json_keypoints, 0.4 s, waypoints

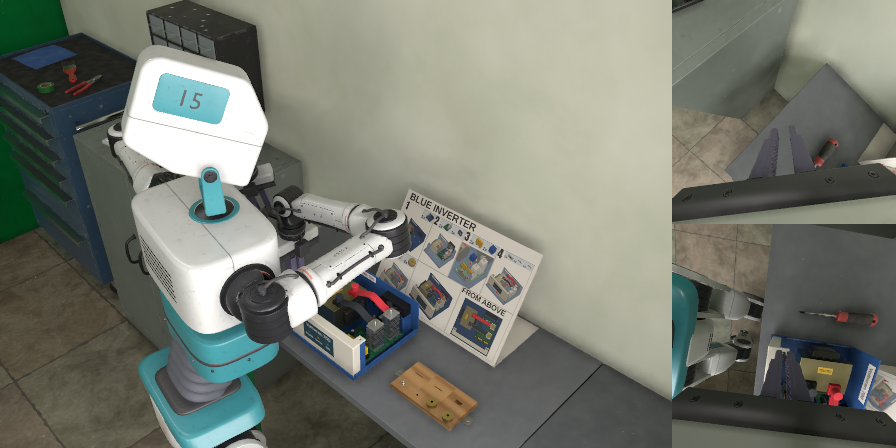R 286 89 137, 0 0 -100, 98 18 0, 8. L 355 375 179, 31 14 -94, 86 -47 21, 20. Base. Camera -339 -1123 1285, 43 69 -58, 84 -55 -4
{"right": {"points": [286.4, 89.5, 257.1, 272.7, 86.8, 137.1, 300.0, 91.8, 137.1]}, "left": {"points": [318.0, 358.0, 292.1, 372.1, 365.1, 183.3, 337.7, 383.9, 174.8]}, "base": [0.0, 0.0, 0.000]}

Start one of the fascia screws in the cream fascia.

{"right": {"points": [286.7, 89.4, 249.4, 276.9, 87.4, 129.4, 296.8, 91.0, 129.4]}, "left": {"points": [317.9, 358.5, 292.1, 372.1, 364.8, 183.4, 338.0, 384.2, 174.9]}}
